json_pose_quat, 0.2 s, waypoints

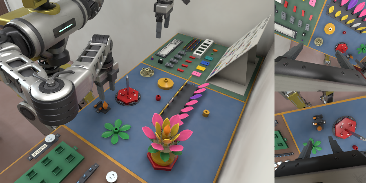R 277 -32 118, 0 -1 -100, 15 99 -1, 55. L 388 308 260, 0 0 -100, 0 -100 0, 110. Base. Camera 607 -522 633, -28 69 -66, 92 39 1
{"right": {"position": [0.277, -0.032, 0.118], "rotation": [0.000, -0.075, -0.997, 0.003], "gripper": 0.055}, "left": {"position": [0.388, 0.308, 0.260], "rotation": [0.000, 1.000, 0.000, 0.000], "gripper": 0.110}, "base": [0.000, 0.000, 0.000]}

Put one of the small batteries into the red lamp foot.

{"right": {"position": [0.237, -0.024, 0.052], "rotation": [0.000, -0.104, -0.995, -0.001]}, "left": {"position": [0.388, 0.308, 0.259]}}
